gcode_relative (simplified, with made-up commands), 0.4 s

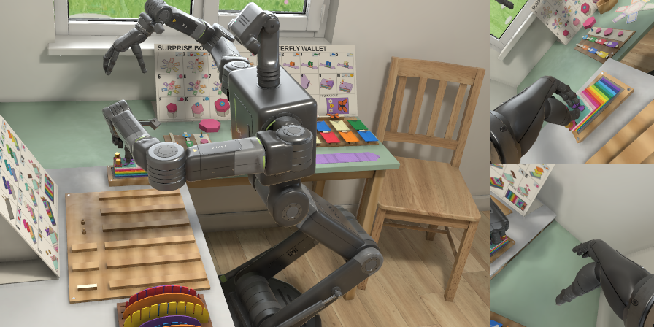R 368 -429 255, 0 0 -100, 100 0 0, 96, tips 15 -12 123, 21 106 124, 4 106 125, -13 107 122, -28 104 102. L 401 -188 70, 0 -1 -100, 33 94 -1, 10, tips 15 -34 124, 24 -59 126, 7 -59 126, -10 -40 66, -21 -39 59. Base. Camera 711 1493 1060, -33 -80 -50, -94 33 10

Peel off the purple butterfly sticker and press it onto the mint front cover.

T2 G91 G1 X1.2 Y0.1 Z-0.8 A0.0 B0.0 C0.0 S0.0
T2 M100 (thumb) 0.1 -1.7 -1.1
T2 M100 (index) 0.0 2.4 0.0
T2 M100 (middle) 0.0 3.8 0.1
T2 M100 (ring) 0.1 -0.2 1.3
T2 M100 (little) -0.3 0.1 0.9
